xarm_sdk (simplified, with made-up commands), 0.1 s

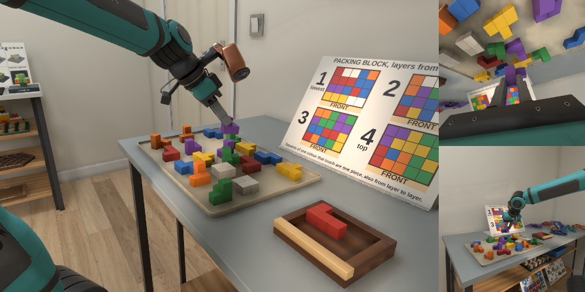R 519 24 122, 52 -28 -81, 48 88 1, 21. Camera -19 -463 321, 68 64 -35, 68 -73 0
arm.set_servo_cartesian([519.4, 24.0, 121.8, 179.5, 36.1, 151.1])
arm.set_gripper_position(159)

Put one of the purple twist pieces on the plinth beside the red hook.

arm.set_servo_cartesian([502.8, -32.9, 120.2, 180.0, 27.5, 152.9])
arm.set_gripper_position(0)
